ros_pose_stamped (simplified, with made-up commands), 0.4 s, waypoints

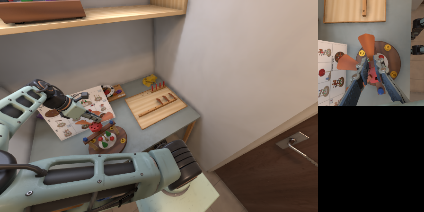R 480 210 287, 12 -32 -94, -96 -28 -3, 16. Base. Camera -14 93 789, 57 -36 -74, -53 -85 0
pose: {position: {x: 0.4796, y: 0.2097, z: 0.2866}, orientation: {x: 0.785, y: -0.594, z: 0.147, w: 0.091}}
gripper: {position: 0.0163}
base: {forward: 0.0000, left: 0.0000, turn_left: 0.000}

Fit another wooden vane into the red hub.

pose: {position: {x: 0.4913, y: 0.1440, z: 0.2874}, orientation: {x: 0.830, y: -0.532, z: 0.147, w: 0.079}}
